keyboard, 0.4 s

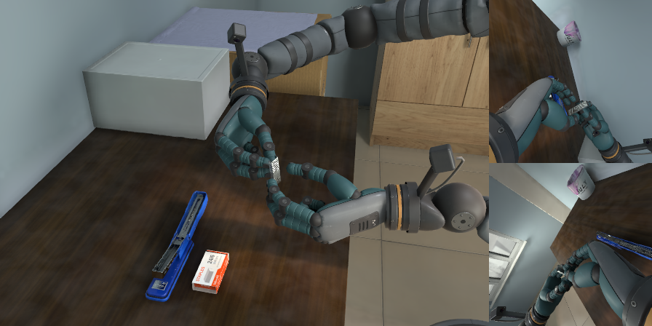R 28 349 551, 56 16 -81, -80 33 -49, 0, tips 15 42 123, 23 52 124, 6 56 126, -10 42 56, -22 42 51. L 52 365 528, -71 -12 70, 69 -35 64, 25, tips 15 -27 124, 23 -67 125, 6 -67 125, -10 -40 66, -21 -39 60. Camera 1277, -1 54 84, 100 1 0

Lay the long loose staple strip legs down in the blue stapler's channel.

L> a4 r1 w3 x9 thumb 0 -4 0 index 0 4 0 middle 0 5 0
